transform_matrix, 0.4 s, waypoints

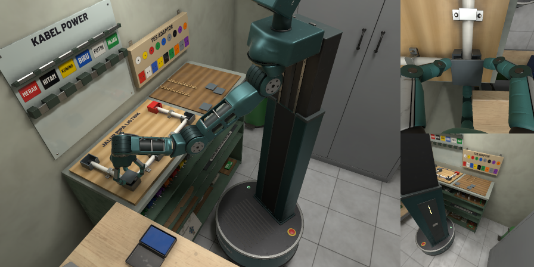R 620 -152 931, 1 -1 -100, 1 100 -1, 59, tips 0 -39 152, 34 20 152, -31 18 152. Base. Camera 722 640 1823, -36 -64 -68, -84 54 -6
matrix: -1.000 0.007 0.006 0.620 0.007 1.000 -0.009 -0.152 -0.006 -0.009 -1.000 0.931; gripper: 0.059; thumb: 0.000 -0.039 0.152; index: 0.034 0.020 0.152; middle: -0.031 0.018 0.152
base: 0.000 0.000 0.000

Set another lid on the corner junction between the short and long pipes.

matrix: -1.000 0.007 0.008 0.620 0.007 1.000 -0.015 -0.154 -0.008 -0.015 -1.000 0.924; gripper: 0.045; thumb: 0.000 -0.030 0.149; index: 0.024 0.009 0.149; middle: -0.024 0.013 0.150
